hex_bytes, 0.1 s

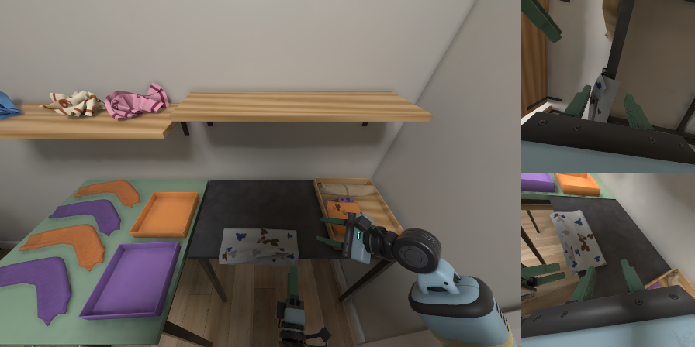R 187 470 272, -63 56 54, 30 -46 83, 45. L 100 611 196, 11 -7 99, -1 100 7, 60. Base. Head 0 42. Camera 596, 0 67 74, 100 0 0

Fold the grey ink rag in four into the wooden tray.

8008008008008008009788047FC822800800800749800800800800800
